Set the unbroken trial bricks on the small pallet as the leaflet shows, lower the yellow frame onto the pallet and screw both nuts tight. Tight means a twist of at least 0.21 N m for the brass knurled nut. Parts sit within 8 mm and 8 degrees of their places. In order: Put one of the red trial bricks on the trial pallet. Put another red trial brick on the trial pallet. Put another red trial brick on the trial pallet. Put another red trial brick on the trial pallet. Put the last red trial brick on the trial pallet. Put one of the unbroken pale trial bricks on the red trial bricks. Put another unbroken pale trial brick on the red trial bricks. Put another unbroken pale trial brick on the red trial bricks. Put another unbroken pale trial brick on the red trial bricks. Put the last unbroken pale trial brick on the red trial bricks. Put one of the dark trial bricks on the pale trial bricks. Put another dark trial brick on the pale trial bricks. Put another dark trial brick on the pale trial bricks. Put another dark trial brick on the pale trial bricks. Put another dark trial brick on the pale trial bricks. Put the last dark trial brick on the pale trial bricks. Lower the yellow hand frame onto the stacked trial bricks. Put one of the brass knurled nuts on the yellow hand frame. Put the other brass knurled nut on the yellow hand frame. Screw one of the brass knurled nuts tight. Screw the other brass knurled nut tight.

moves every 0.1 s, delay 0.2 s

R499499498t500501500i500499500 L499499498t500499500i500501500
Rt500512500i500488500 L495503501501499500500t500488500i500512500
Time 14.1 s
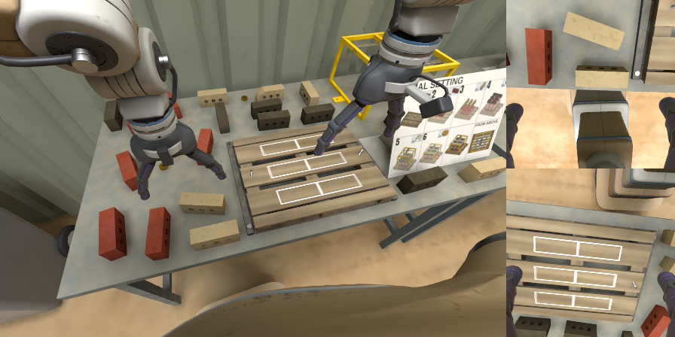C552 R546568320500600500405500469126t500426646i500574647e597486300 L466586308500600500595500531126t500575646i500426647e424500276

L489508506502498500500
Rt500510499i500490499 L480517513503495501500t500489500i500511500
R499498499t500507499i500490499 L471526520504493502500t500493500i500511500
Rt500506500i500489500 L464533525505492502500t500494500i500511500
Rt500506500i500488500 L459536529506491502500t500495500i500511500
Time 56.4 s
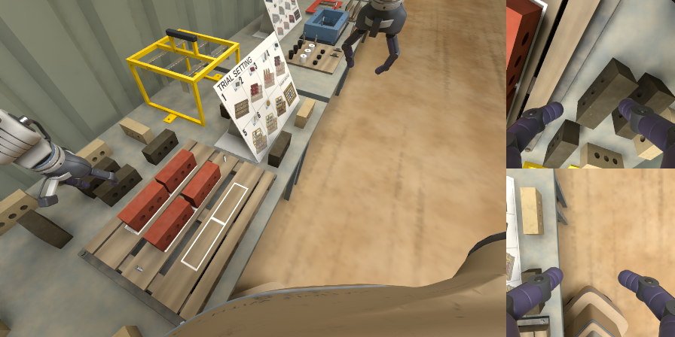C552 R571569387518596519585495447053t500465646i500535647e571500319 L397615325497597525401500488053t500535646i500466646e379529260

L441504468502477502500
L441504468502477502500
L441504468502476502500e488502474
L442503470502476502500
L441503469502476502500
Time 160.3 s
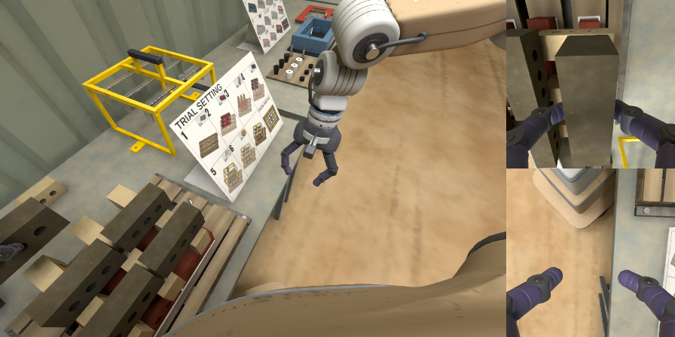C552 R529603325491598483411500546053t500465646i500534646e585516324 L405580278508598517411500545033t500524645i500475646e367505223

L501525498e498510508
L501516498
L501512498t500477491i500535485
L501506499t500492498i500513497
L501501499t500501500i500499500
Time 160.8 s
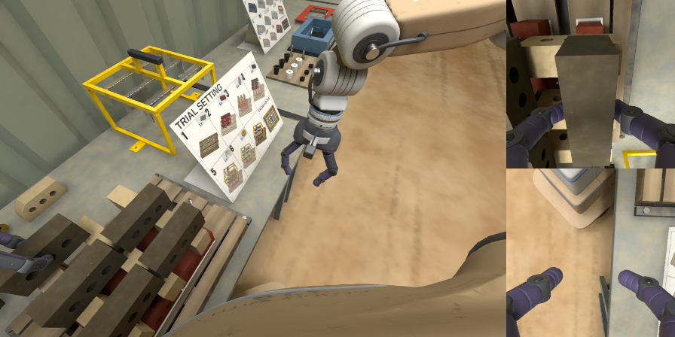C552 R529603325491598483411500546053t500465646i500534646e585516324 L405595278509598517411501546033t500524645i500475646e365511227

Lt500503500i500497500
L501497499t500505500i500496500
L501489499t500508500i500493500
L501479499
L501468499t500504501i500496500
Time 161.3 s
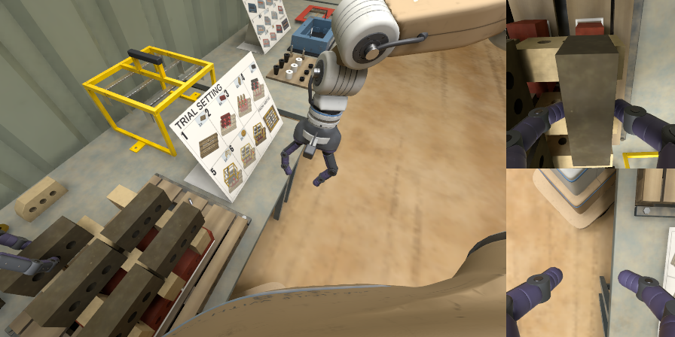C552 R529603325491598483411500546053t500465646i500534646e585516324 L405597278509598517411500546040t500528645i500471646e365513227

L499460499500499500500t500502501
L494466500500498500500
R501499499 L487479501500495500500t500495500i500505500
L476495503501492499500e497504489
L465509504502489499500t500499500i500501500
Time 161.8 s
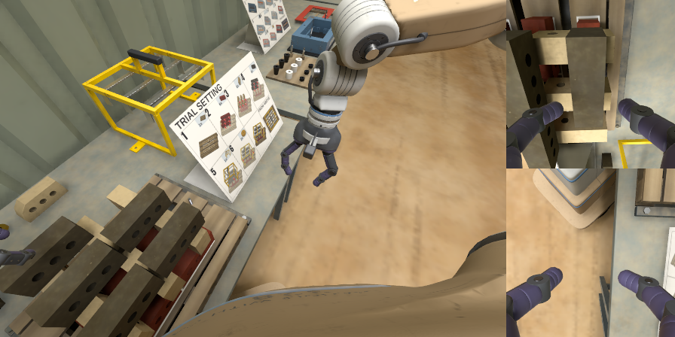C552 R529603325491598482411500546053t500465646i500534646e585516324 L404583278509598518411500545052t500535646i500466646e366507223

L455520505503486499500t500492499i500511498
L449526506504483500500t500499500i500501500
L447529506504482500500t500492498i500511498
L446529506504482501500t500502500i500497501
L446529506504482501500
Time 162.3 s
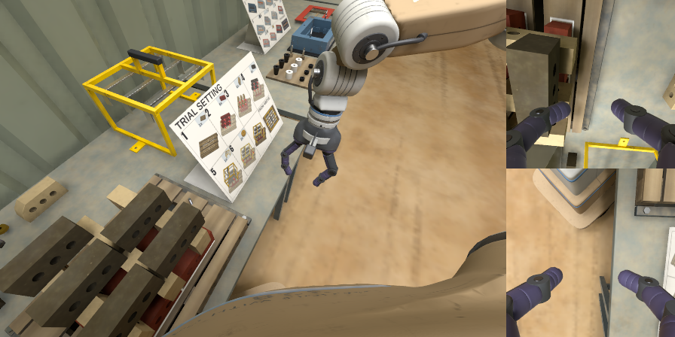C552 R529603325491598483411500546053t500465646i500534646e585517324 L385588281508597523403502525036t500527646i500474646e362516215

L446529507505481501500t500504501
L445529507505481502500e497519499
L447528507505482502500
L446529507505482502500
L446529508505482502500
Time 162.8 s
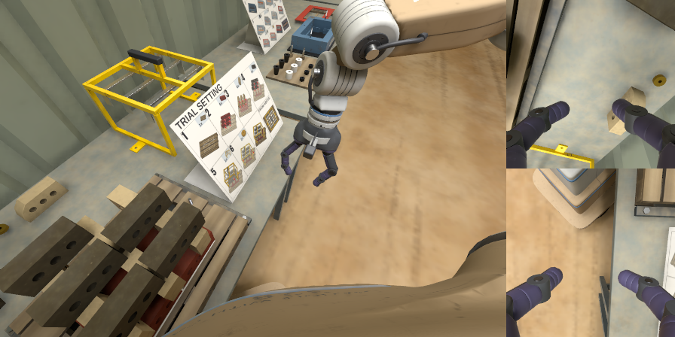C552 R529603325491598483411500546053t500465646i500534646e585517324 L357604285500595530400501494041t500529646i500472647e360526211

L446528508504482503500
L447528508504482503500
L450526507504482503500
L454524506504484503500
L465518505504487503500
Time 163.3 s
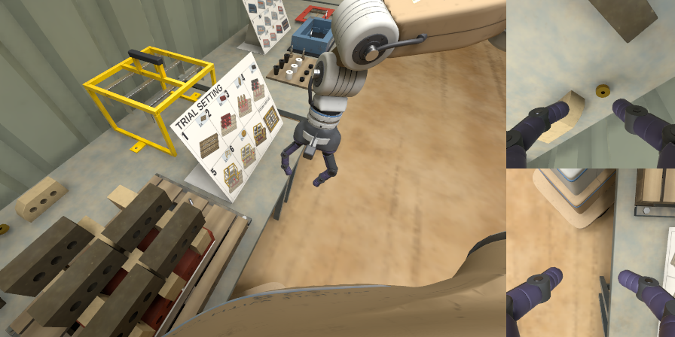C552 R530604325491598483411500546053t500465646i500534646e585517324 L329619290488593534407501464041t500529646i500471647e360532220

L477512504503491503500
L489505502
L497501501
hold
hold
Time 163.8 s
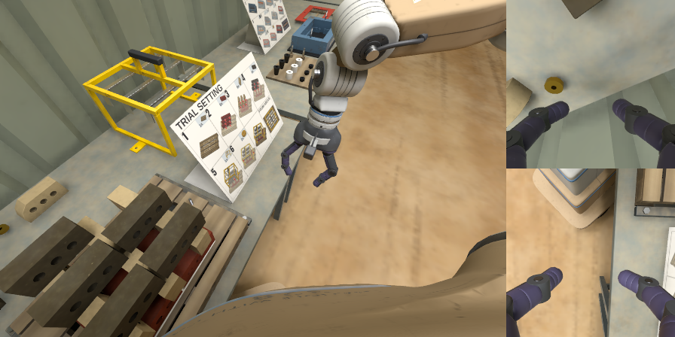C552 R530604325491598483411500546053t500465646i500534646e586517324 L312628292479591535415501447041t500529646i500471647e363539230

hold
hold
B500499503
B501498510
B502497522
B502495534
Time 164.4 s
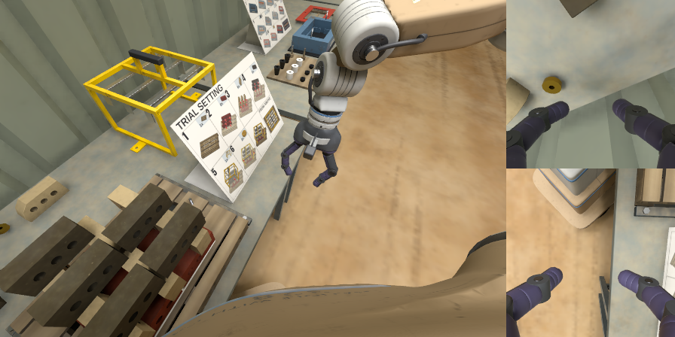C552 R530604325491598483411500546053t500465646i500534646e586517323 L312629292478591535415500447041t500529646i500471647e363539230

B503494545
B504492556
B505491564
B505490572
B506489578
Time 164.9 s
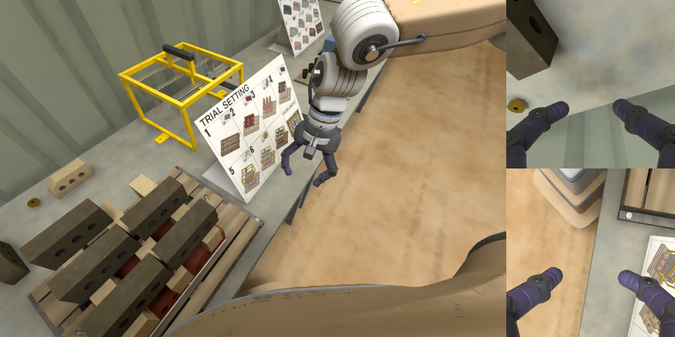C552 R530604325491598483411500546053t500465646i500534646e587517321 L312629292478591535415500447041t500529646i500471647e362539233

B506488583
B506489582
B506489583
B506489581
B505489576
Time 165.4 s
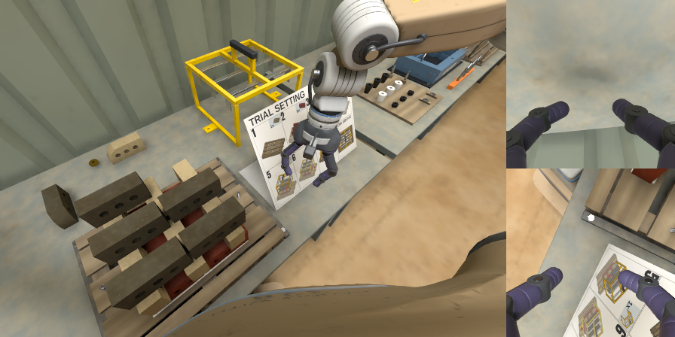C552 R529604325491598482411500546053t500465646i500534646e588517321 L312628292478591535415500447041t500529646i500471647e362539234

B505490572
B505491565
B504492555
B503493545
B502495534
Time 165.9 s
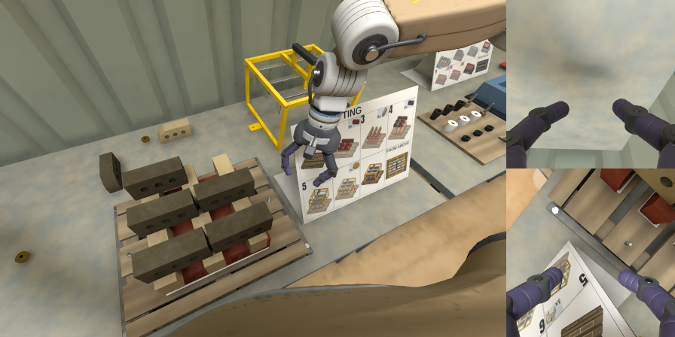C552 R530604325491598482411500546053t500465646i500534646e587517322 L312628292478591535415500447041t500529646i500471647e362539232

B501497522
hold
hold
hold
hold
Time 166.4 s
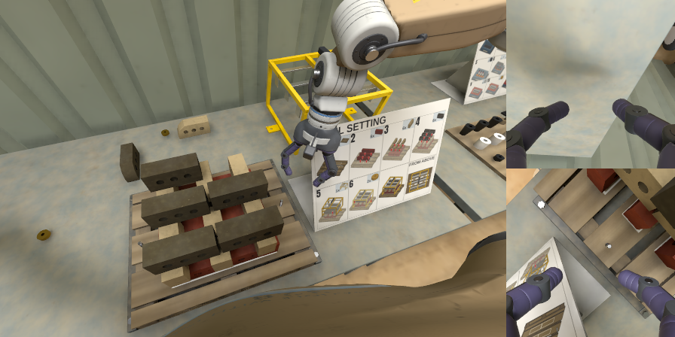C552 R530604325491598483411500546053t500465646i500534646e585517324 L312628292478591535415500447041t500529646i500471647e362539230

R497494507501504499500 B500500500
R492487516503509498500
R485479527505515496500
R481474536506519495500e466477499
R478470541506522494500e456473496
R477470543506523494500e449473493
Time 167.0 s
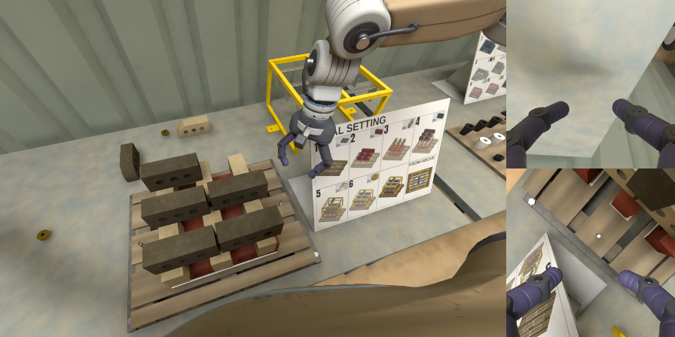C552 R526600331492599487417501555053t500465646i500534646e581514324 L312628292478591535415500447041t500529646i500471647e362539230

R479473542506523493500e443482492
R480476541505522493500
R485488532504518494500
R491503521503513495500
R501523509502507496500
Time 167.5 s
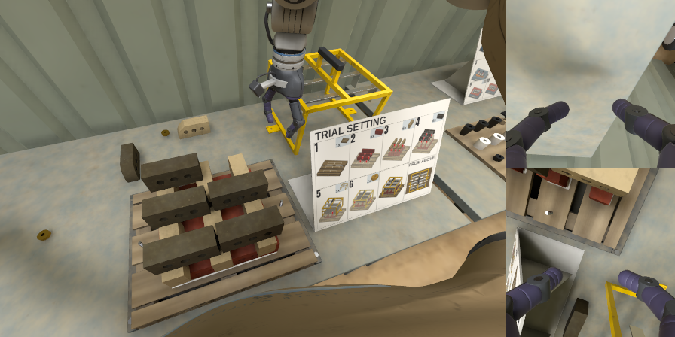C552 R515586353501600496445504583053t500465646i500534646e556504321 L312629292478591535415500447041t500529646i500471647e363539230

R508538500501503497500
R512548493500500498500
R514553489499499499500
R516554488499498500500
R519551490499498500500
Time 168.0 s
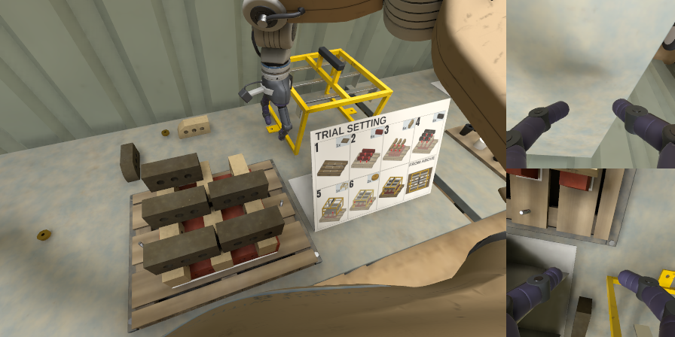C552 R515599358508600497456506590053t500465646i500534646e548513323 L312629292478591535415500447041t500529646i500471647e363539230

R525541495
R534530501500501500500
R544516509500504500500
R551506515500505500500
R554501518501505501500
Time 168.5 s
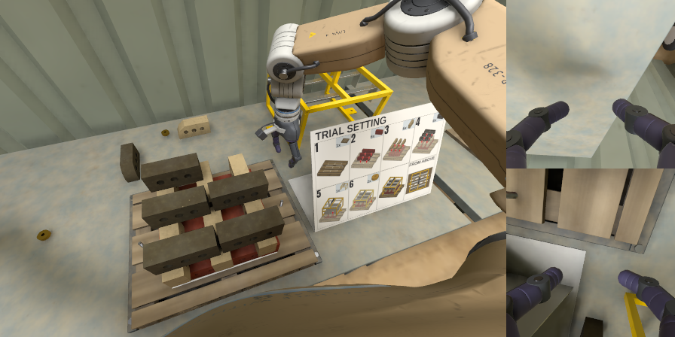C552 R525622355508600496454508589053t500465646i500534646e558526327 L312629292478591535415500447041t500529646i500471647e363539230

R556500518501506501500
R556499518501506500500
R556499518501506500500
R550499517501505500500
R542499513501505500500e512512498
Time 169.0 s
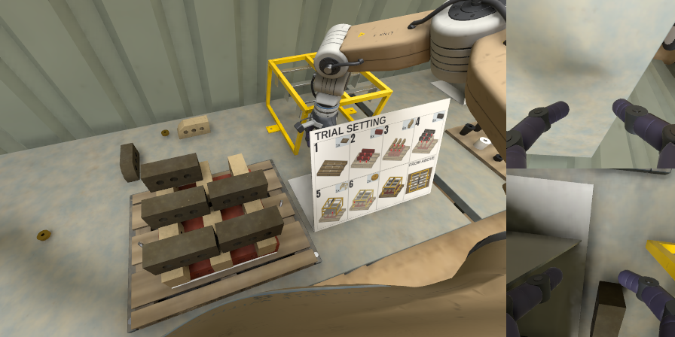C552 R552624364507600496463507593053t500465646i500534646e575528328 L312629292478591535415500447041t500529646i500471647e362539230

R532499510
R523500506500502499500
R515500504500501499500
R513498503501502500500
hold
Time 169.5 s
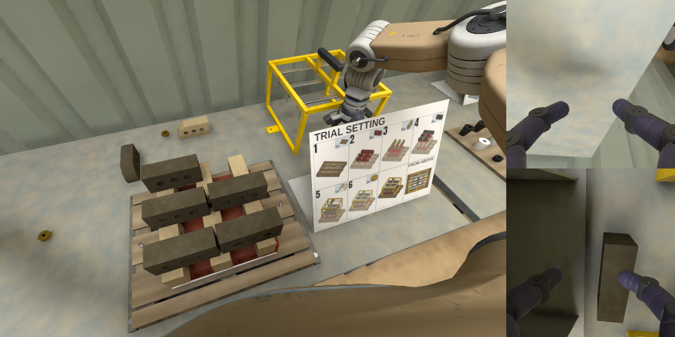C552 R571625371507600496470506595053t500465646i500534646e582532327 L312629292478591535415500447041t500529646i500471647e362540230

R504499499
hold
hold
hold
hold
hold
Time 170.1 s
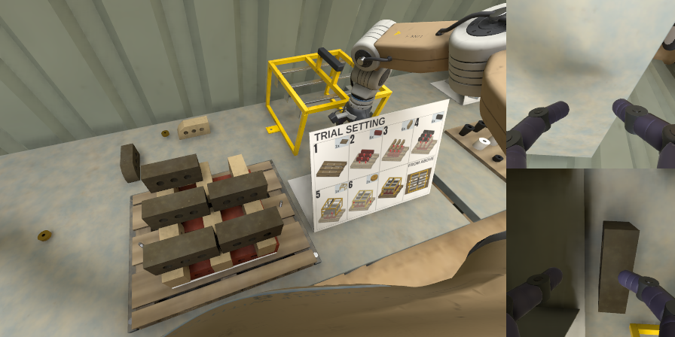C552 R574625372507600496471505596053t500465646i500534646e583533326 L312629292478591535415500447041t500529646i500471647e362540230

R501499498
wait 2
R504505504502500501500
R507511510505500501500
R509516513507500502500e505517499
R510517515508500502500e506521497
R509515511506500502500e502518500
R506511508505500501500
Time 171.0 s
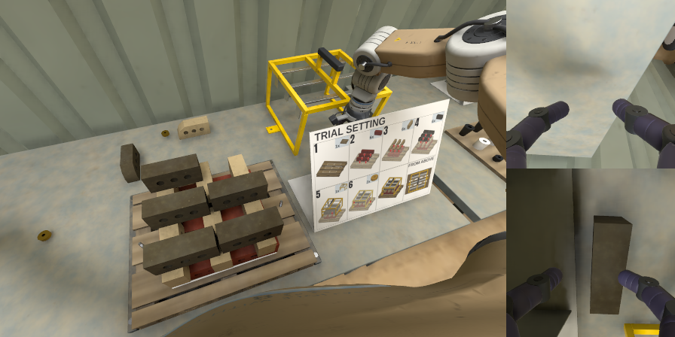C552 R576629376505600502471500596053t500465646i500534646e584535326 L312629292478591535415500447041t500529646i500471647e362539230

R502512504503500501500
R501512501
R500511501
R500510500t500505500i500494500
R500506499t500511500i500488500
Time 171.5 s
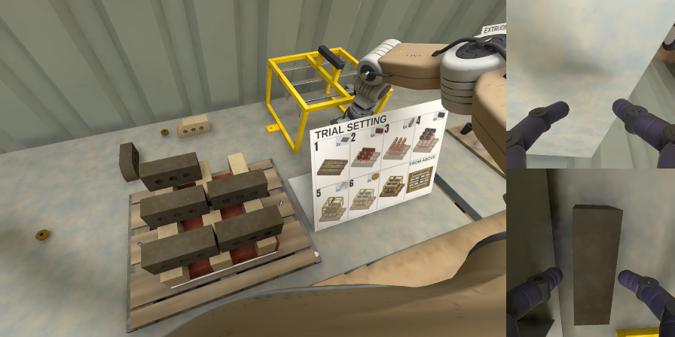C552 R578635381503600508472493596053t500465646i500534646e584541326 L312628292478591535415500447041t500529646i500471647e362539229

R501503498t500511500i500488500
Rt500501501i500498500
Rt500506498i500487496
Rt500519493i500470487
Rt500530486i500456476
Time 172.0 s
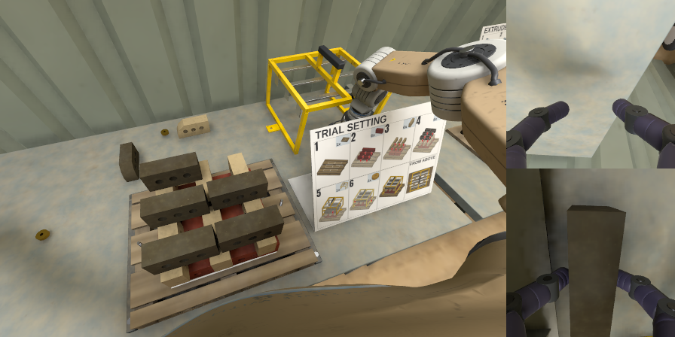C552 R578639381503600509472493596038t500473646i500528647e582544326 L312628292478591535415500447041t500529646i500471647e362539229

Ri500457477
Rt500530487i500456477
hold
hold
R501497498
hold
R501497498
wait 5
R501496498
R501492497
R501487496
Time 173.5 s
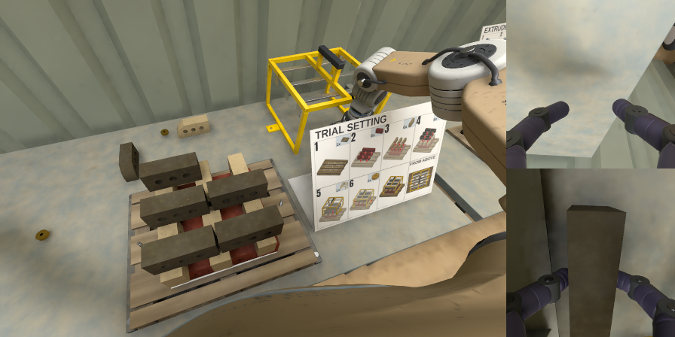C552 R578639381503600508472493596033t500475645i500525646e583544326 L312628292478591535415500447041t500529646i500471647e362539229

R501483496
R501483495
R499482494499500500500
R498483491497500499500
R496485490496500499500
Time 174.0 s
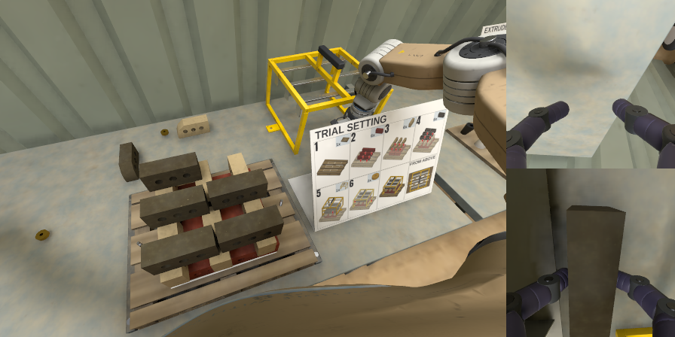C552 R578634381503600509472492596033t500475645i500525646e586540325 L312628292478591535415500447041t500529646i500471647e362539229

R494487488495500499500
R490483484494500498500
R483480478493499498500
R471484476494497498500
R461489477496496499500e483491503
